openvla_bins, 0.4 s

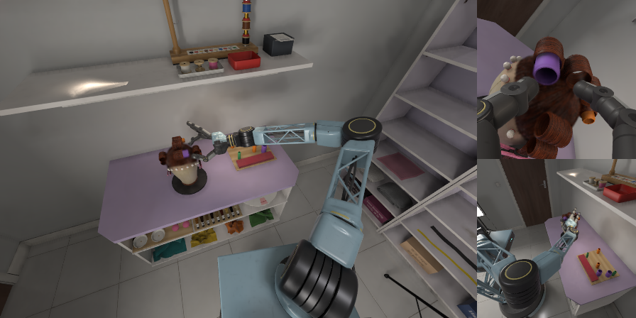R -224 -50 907, -97 22 7, -22 -98 0, 41, tips 0 -34 176, 30 125 157, 0 31 178, -30 120 161. Base. Camera 938, 0 -67 -74

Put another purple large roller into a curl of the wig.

117 128 126 128 128 128 69 128 128 128 128 128 128 128 128 128 128 129 127 128 128 128
